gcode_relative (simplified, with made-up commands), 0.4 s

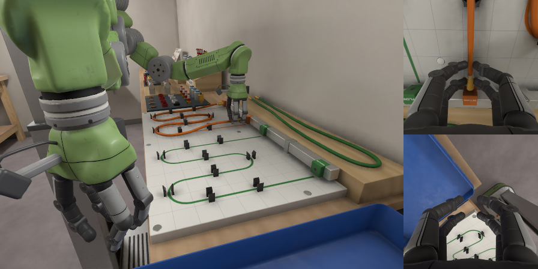R 85 -574 77, 0 0 -100, -78 62 0, 24, tips 18 -20 147, 18 19 147, -18 20 147, -18 -20 147. L 506 -39 -7, -1 -1 -100, 2 100 -1, 6, tips 19 10 146, 18 -12 146, -18 -13 146, -18 11 146. Base. Camera 150 -815 299, 24 89 -40, 96 -27 -3

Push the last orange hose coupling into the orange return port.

T1 G91 G1 X-1.4 Y0.0 Z0.1 A0.0 B-0.1 C0.0 S24.5
T2 G91 G1 X7.4 Y-0.1 Z0.9 A0.0 B-0.1 C0.0 S0.0
M100 (base) -0.3 0.0 0.0
